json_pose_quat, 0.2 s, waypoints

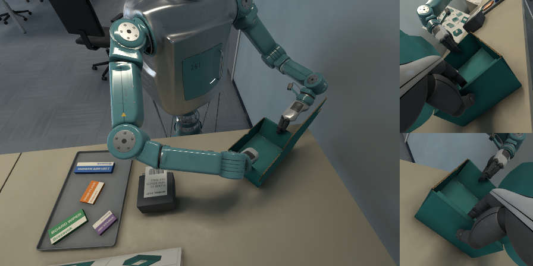R 481 -98 839, 1 10 -99, -1 99 10, 0, tips 15 37 122, 16 56 124, 7 45 61. L 469 150 846, 4 -21 -98, -9 97 -21, 0, tips 16 -41 120, 16 -64 124, 7 -45 63. Base. Camera 622 -446 1464, -47 41 -78, 66 75 0
{"right": {"position": [0.481, -0.098, 0.839], "rotation": [0.005, -0.006, 0.999, 0.052], "gripper": 0.000, "thumb": [0.015, 0.037, 0.122], "index": [0.016, 0.056, 0.124], "middle": [0.007, 0.045, 0.061]}, "left": {"position": [0.469, 0.150, 0.846], "rotation": [0.014, -0.047, 0.993, -0.107], "gripper": 0.000, "thumb": [0.016, -0.041, 0.120], "index": [0.016, -0.064, 0.124], "middle": [0.007, -0.045, 0.063]}, "base": [0.000, 0.000, 0.000]}

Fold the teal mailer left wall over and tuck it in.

{"right": {"position": [0.481, -0.096, 0.831], "rotation": [-0.001, -0.008, 0.999, 0.053], "thumb": [0.016, 0.046, 0.119], "index": [0.017, 0.051, 0.123], "middle": [0.007, 0.045, 0.062]}, "left": {"position": [0.468, 0.147, 0.824], "rotation": [0.003, -0.048, 0.997, -0.064], "thumb": [0.019, -0.064, 0.109], "index": [0.022, -0.030, 0.108]}}
